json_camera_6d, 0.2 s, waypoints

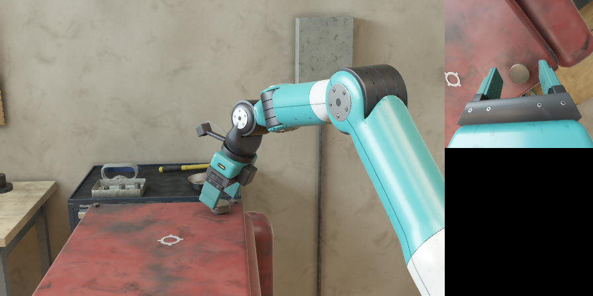R -6 95 1181, -35 81 47, 54 -24 81, 68. Camera 441, -3 -96 -26
{"arm": {"position": [-0.006, 0.095, 1.181], "rotation": [-0.769, -0.533, 0.354, 0.536, -0.236, 0.810], "gripper": 0.068}}

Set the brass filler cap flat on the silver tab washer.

{"arm": {"position": [-0.010, 0.104, 1.186], "rotation": [-0.769, -0.534, 0.353, 0.536, -0.237, 0.810], "gripper": 0.068}}
